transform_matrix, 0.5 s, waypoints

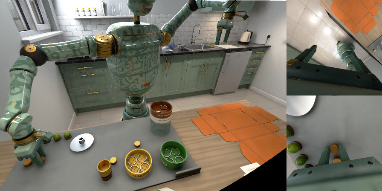R 227 -684 850, 1 0 -100, 91 -42 1, 29. L 424 392 1232, 0 0 -100, 0 -100 0, 110. Base. Camera 781 -557 1366, -66 55 -51, 64 77 -2
right matrix: 0.419 0.908 0.012 0.227 0.908 -0.419 -0.001 -0.684 0.004 0.011 -1.000 0.850; gripper: 0.029
left matrix: 1.000 0.001 0.002 0.424 0.001 -1.000 0.003 0.392 0.002 -0.003 -1.000 1.232; gripper: 0.110
base: 0.000 0.000 0.000

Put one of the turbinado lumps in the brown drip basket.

right matrix: 0.420 0.908 0.013 0.236 0.908 -0.420 -0.002 -0.662 0.004 0.012 -1.000 0.871; gripper: 0.027
left matrix: 1.000 0.001 0.000 0.424 0.001 -1.000 0.000 0.393 0.000 0.000 -1.000 1.232
base: 0.000 0.000 0.001
